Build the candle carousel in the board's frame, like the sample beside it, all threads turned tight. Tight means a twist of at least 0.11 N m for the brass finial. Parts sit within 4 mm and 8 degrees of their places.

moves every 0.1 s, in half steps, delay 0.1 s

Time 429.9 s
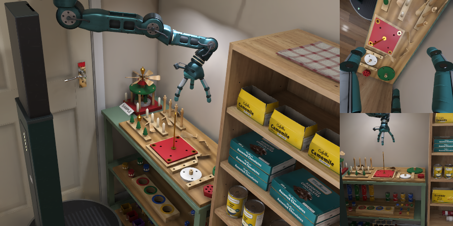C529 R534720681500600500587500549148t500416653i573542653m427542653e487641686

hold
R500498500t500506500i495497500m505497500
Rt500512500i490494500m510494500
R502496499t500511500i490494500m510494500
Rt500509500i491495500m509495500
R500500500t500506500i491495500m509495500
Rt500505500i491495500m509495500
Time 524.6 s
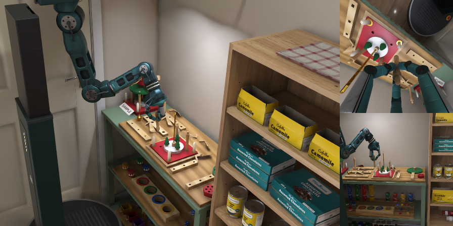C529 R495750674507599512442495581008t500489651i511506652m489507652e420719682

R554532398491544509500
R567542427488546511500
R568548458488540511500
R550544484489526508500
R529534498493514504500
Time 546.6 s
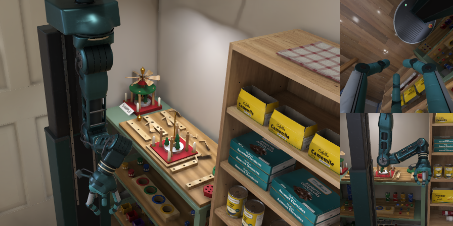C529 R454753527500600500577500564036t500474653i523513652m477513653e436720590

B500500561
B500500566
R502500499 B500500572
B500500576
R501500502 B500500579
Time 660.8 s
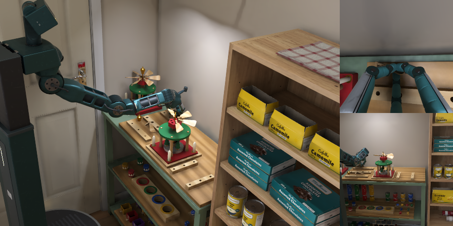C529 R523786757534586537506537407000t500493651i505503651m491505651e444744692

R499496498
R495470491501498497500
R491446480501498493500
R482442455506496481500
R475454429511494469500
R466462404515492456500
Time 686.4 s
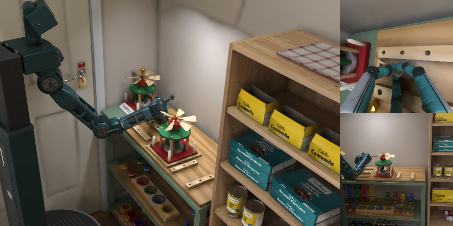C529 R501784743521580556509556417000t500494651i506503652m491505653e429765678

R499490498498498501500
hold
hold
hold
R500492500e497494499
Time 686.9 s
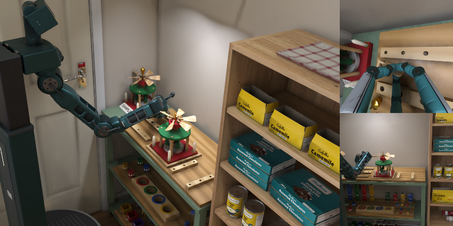C529 R501782742520581556509555417000t500494651i506503652m491505653e430764678

R500478500e497480499
R500462500e500466500
R500450500e500458500
R500448500e500456500
R500452500e500456500
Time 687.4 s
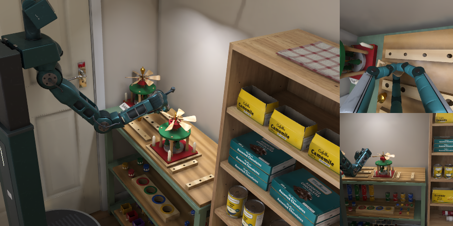C529 R501773742520580556509555417000t500494651i506503652m491505653e430758678

R500460500e497458499
R500458500e497458499
R500460500e497458499
R500456500e500458500
R500458500e497460499
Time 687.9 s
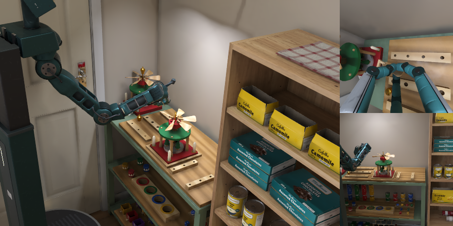C529 R501762742520580556509555417000t500494651i506503652m491505653e430746678

R500460500e497460499
R500466500e497460499
R498478501e495468498
R498490501
R500498500
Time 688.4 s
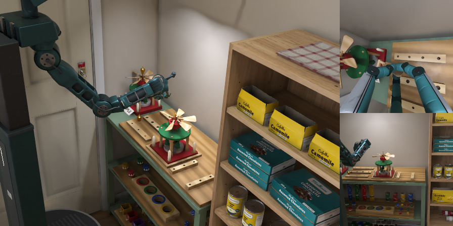C529 R501754742520581556509555417000t500494651i506503652m491505653e430736678

hold
hold
hold
R500488491487496484500
R497480481471490468500
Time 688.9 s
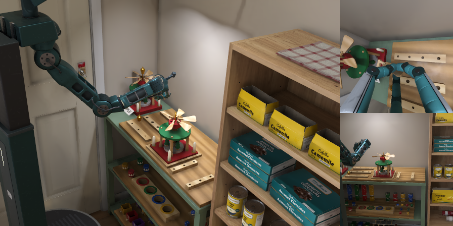C529 R501754742520581555510554417000t500494651i506503652m491505653e430736678

R496478475458482457500
R498484471451478451500
R500488470447474449500
R499490469445472448500
R497492470444472451500
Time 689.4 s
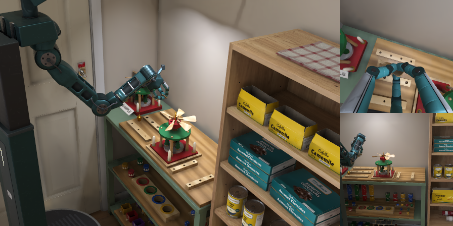C529 R501749734549583529541508409000t500494651i506503652m491505653e428737681

R497492470444470451500
R499492469443470454500
R498494467443468454500
R497492465442468456500
R496494463441466459500
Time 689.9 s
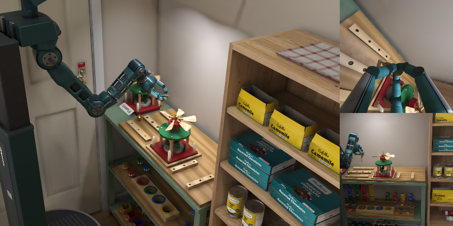C529 R502747725577563509553445435000t500494651i506503652m491505653e421740685

R498492462441466462500
R497492461437466464500
R495488457434464467500
R492488456435464472500
R491488455433464477500
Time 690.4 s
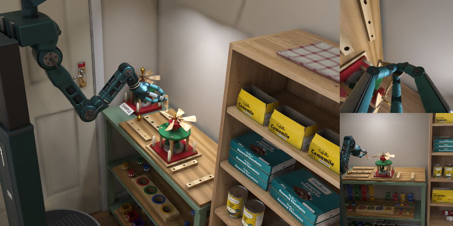C529 R501744715592539509539408493000t500494651i506503652m491505653e411746683

R493488454431464483500
R493486454428466489500
R491486455426468494500
R491486455427470499500
R492488456425472504500
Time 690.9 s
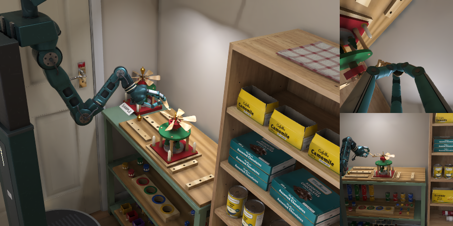C529 R499740703592535516520422559000t500494651i506503652m491505653e406749679

R492488461425474509500
R493490465424476514500
R493492470424480516500
R494494472424482519500
R496492475425484520500
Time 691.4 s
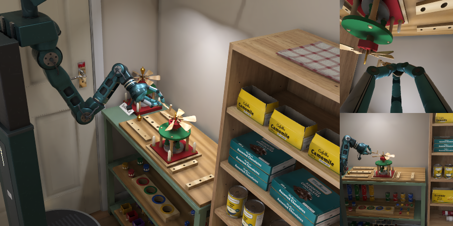C529 R497738693585552506506478597000t500494651i506503652m491505653e407748681

R495494478425486520500
R496496480426486522500
R497496481424486523500
R498498483424488523500
R496500484424490523500
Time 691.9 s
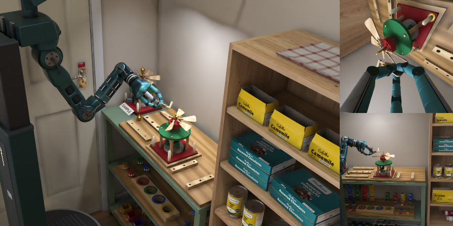C529 R496737686575562476491545589000t500494651i506503652m491505653e408747684

R496500484424490523500
R496500484427490524500
R496502484427490524500
R498502483424490523500
R499502485424490523500
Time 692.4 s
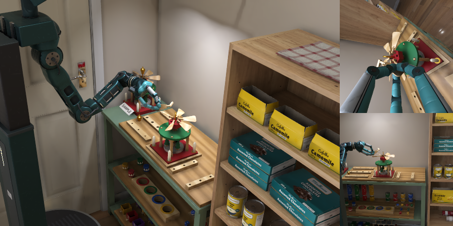C529 R495736681566549443470587540000t500494651i506503652m491505653e404748684

R498504483425492525500
R497504481427492524500
R497506481426492522500
R497506481426492522500
R496506480424494523500
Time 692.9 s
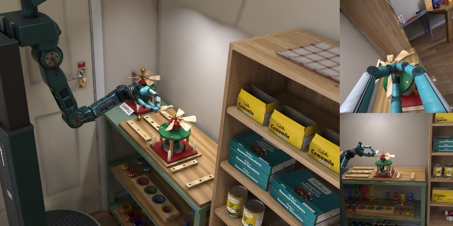C529 R494736676564515425451583475000t500494651i506503652m491505653e397752677

R497506477424494523500
R497508474427494524500
R497510474432496521500
R498512476437496518500
R501514481453496514500
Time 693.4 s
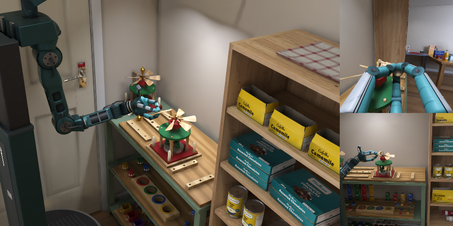C529 R494737670568478430440539430000t500494651i506503652m491505653e387754668

R504514486471498509500
R506512494485498506500
R505510497
R502506499498500501500
hold
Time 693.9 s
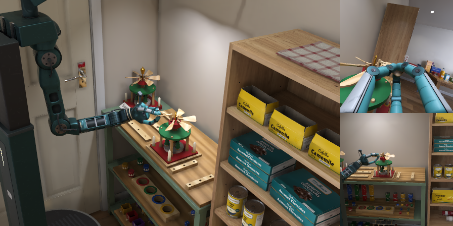C529 R495740668571469437440520423000t500494651i506503652m491505653e383755665

hold
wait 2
R501500502
R500504504502502499500
R500506504
R502506504502502499500
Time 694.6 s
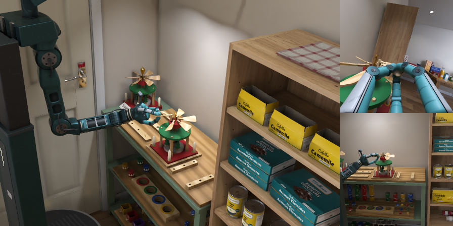C529 R495741668570469436439521424000t500494651i506503652m491505653e383755666

R501512502500502500500
R500518500
R499522498
R499522498
R500516500
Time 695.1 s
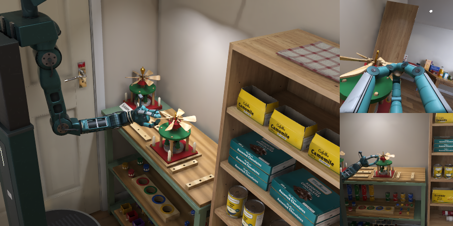C529 R495745668569469435438521424000t500494651i506503652m491505653e384755666

hold
hold
hold
R500500509500510500500
R502500517500522500500
R502500521500526500500
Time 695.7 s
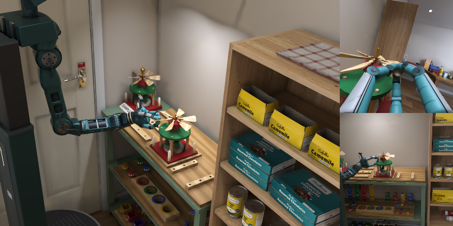C529 R495746669568469433437521426000t500494651i506503652m491505653e386754667

R502502517500522500500
R501502511500512500500
hold
hold
hold
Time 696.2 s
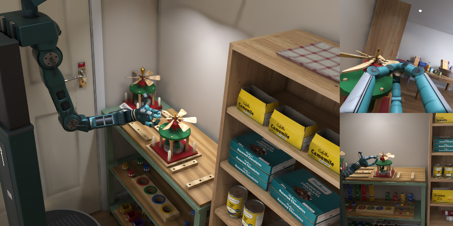C529 R495746672557468424426521436000t500494651i506503652m491505653e393753672

hold
R500500500
hold
hold
Rt500518488i477487480m528484478
Rt500507495i489493491m516491489
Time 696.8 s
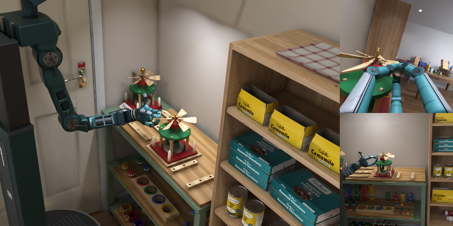C529 R495746672557468424426521436000t500494651i506503652m491505653e393753672

Rt500494500i503502498m500500497
Rt500490502i509505501m495503500
Rt500489502m494503500
Rt500492501i508505502m495503500
Rt500498500i503502501m498501500
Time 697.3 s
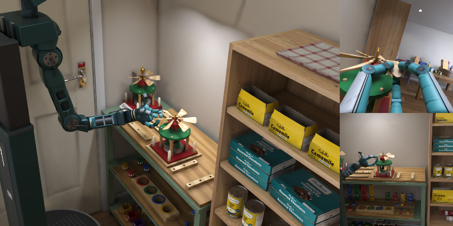C529 R495746672557468424426521436015t500483652i513508652m486508652e393753672

hold
hold
Rt500501500
R495504507
R485510519i499500500
R476516531505502502500
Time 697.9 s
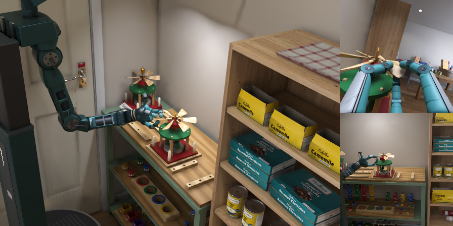C529 R494747672557468424426521436018t500483652i515509653m485509652e393753672

R471518539513504502500
R470518550530510504500t500494500i505503500m495503500
R468524567552516508500t500490500i508505500m492505500
R468528588568522513500
R468532601577524515500i505503500
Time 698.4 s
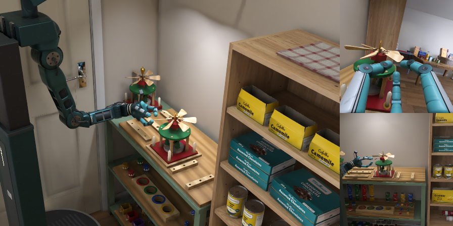C529 R487752684553488416422531446026t500478652i518511653m481511652e395752679

R472530604579524516500
R476526599579524516500
R479524591579524516500
R478524585578526514500
R479524582580526513500
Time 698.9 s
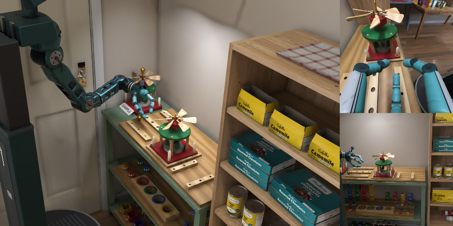C529 R479762709532553421409541491037t500473652i523513653m477513652e405742700

R479524582578526514500
R479526584578526514500
R480530586579526516500
R483532573571522514500
R487534552557518512500
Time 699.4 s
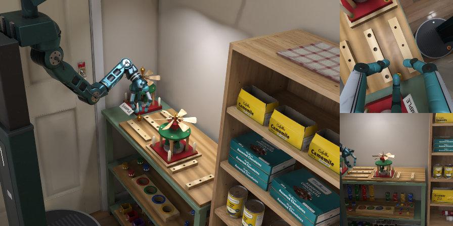C529 R472770733508596472408518535037t500473652i523513653m477513652e412736706

R491528530537512510500
R496514514518506504500
hold
hold
hold
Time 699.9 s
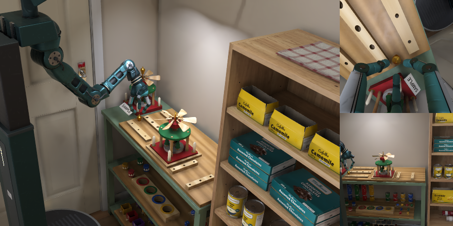C529 R470775742500600500412500547037t500473652i523513653m477513652e412737702

R500528500
R501552502t500502500i497498500m502499500
R501554502t500504500i495497500m504498500
R500538500t500504500m504498500
R500522500t500504500i495497500m504498500
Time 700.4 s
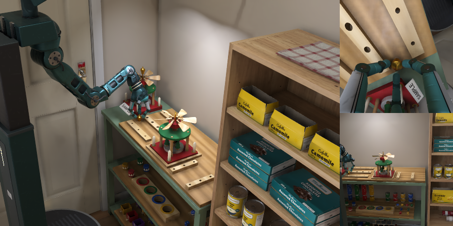C529 R470784742500600500412500547031t500476652i520512653m479512652e411738701

R500508500t500504500i500500499m504497500
Rt500502500i501500500m504497500
Rt500499500m504497500
Rt500501500i499500500m501500500
Rt500504499i495497498m504497498
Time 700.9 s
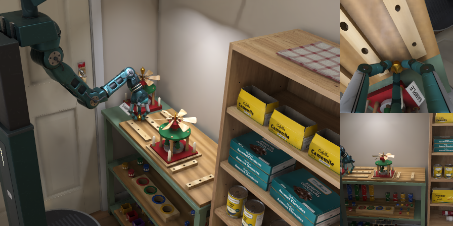C529 R470786742500600500412500547026t500478653i520511653m484509653e411739701

R499498498t500506498i493496497m506497497
R500492500t500506497i492495496m507496496
R500486500t500507497i491495496m508495496
R500486500t500507497i490494495m509495495
hold
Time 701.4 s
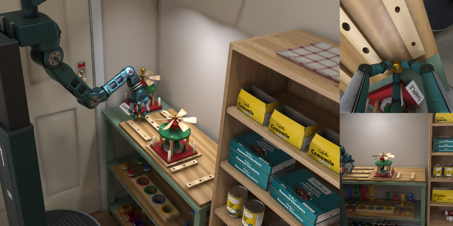C529 R470784742500600500412500547022t500480652i518511652m485509652e411739701

Rt500508497i489494495m509495495
Rt500509496i488493494m511494494
Rt500510496i487493494m512493494
R500492500i487493494e501492502
R500482500i487493494e500480500
R500470500e500468500
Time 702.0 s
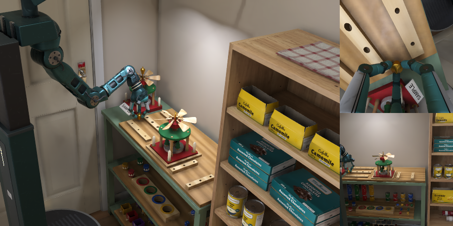C529 R470783742500600500412500547022t500480652i518510652m485508652e411738701

R500460500e500460500
R500450500e501456502
R500442500e502454504
R500448500e501456502
R500454500e500456500
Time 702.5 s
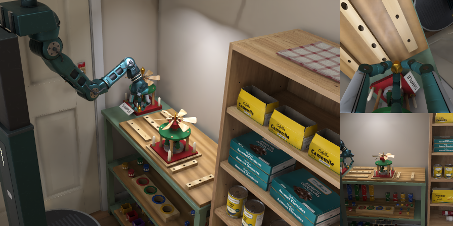C529 R470771742500600500412500547022t500480652i518510652m485508652e411728701

R500458500e500456500
R500456500e500456500
R500456500e500456500
R499456498e500456500
R499456498e500456500
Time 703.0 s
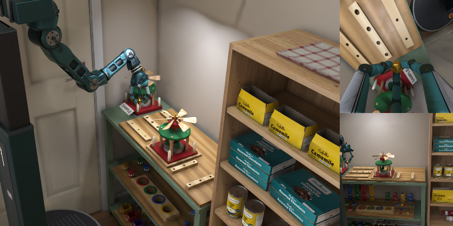C529 R470759742500600500412500547022t500480652i518510652m485508652e411717701

R500458500e500456500
R500456500e500456500
R500456500e500456500
R500456500e500456500
R500456500e500456500
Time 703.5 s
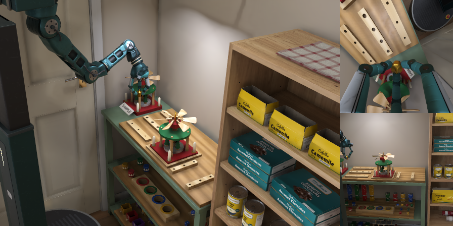C529 R470748742500600500412500547022t500480652i518510652m485508652e411705701

R500460500e500456500
R500468500e499458498
R499482498e499472498
hold
hold
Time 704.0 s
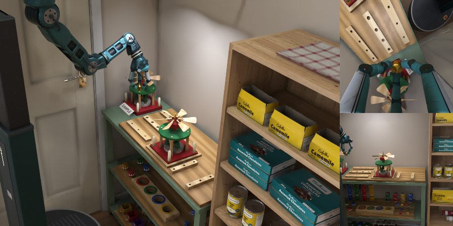C529 R470740742500600500412500547022t500480652i518510652m485508652e411694701

R501498502t500511495i486493493m511494494
hold
hold
B498500500
B492500500
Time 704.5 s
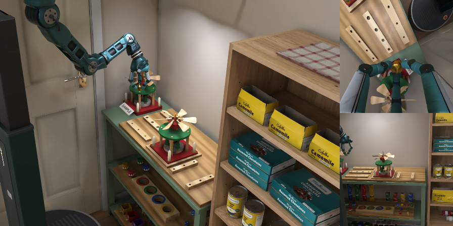C529 R470740742500600500412500547022t500481652i518510652m485508652e411695701

B486500500
B487500500
Ri486493493m511494494
Ri486493493m511494494
Ri486493493m511494494
